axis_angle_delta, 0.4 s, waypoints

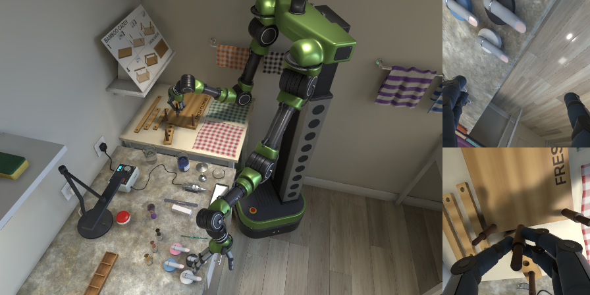R 560 -228 126, 7 -12 -99, -80 59 -13, 4, tips 0 -10 144, 12 14 146, -12 9 146. L 532 686 73, 33 34 -88, -94 6 -33, 126, tips 0 75 145, 12 -74 147, -12 -74 147. Base. Camera 603 1122 1219, -15 -67 -73, -98 22 0

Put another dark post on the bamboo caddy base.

right position: -5.4 -17.3 -1.2; rotation: -0.02 0.04 -1.00 26.9; gripper: 0.0; thumb: 0.0 0.8 -0.3; index: 0.0 -1.0 -0.3; middle: 0.0 -0.6 -0.2
left position: 0.0 0.0 0.0; rotation: 0.83 0.53 0.16 0.1
base: 0.0 0.0 0.0
